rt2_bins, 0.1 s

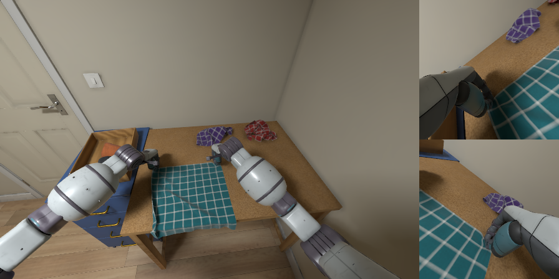R 746 -111 818, 3 0 -100, 99 13 3, 0, tips 22 55 150, 30 68 152, 6 70 152. L 740 235 819, 2 0 -100, -99 11 -2, 0, tips 21 -57 149, 29 -68 153, 6 -66 151. Base. Head -6 41. Camera 165 -9 1507, 75 -8 -66, -10 -99 0

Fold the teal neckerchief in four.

0 128 128 128 128 128 128 255 128 128 128 128 128 128 128 128 128 128 128 128 128 128 128 255 128 128 128 128 128 128 128 128 128 128 128 128 128 128
